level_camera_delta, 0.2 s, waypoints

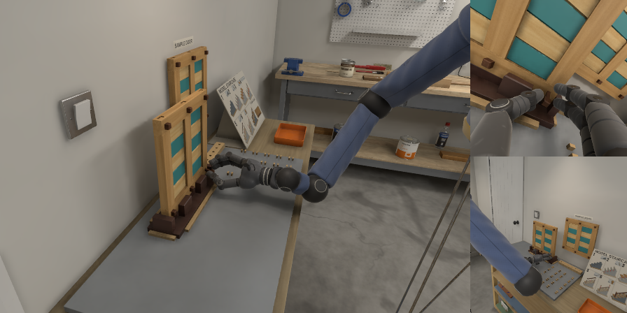R -54 551 949, -92 12 38, 28 -48 83, 18, tips 0 -21 177, 15 19 178, -15 20 178. Base. Camera 637, 2 46 89, 100 -4 0

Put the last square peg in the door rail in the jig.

R507495497500500500501t500500500i500500500m500500500 B500500500
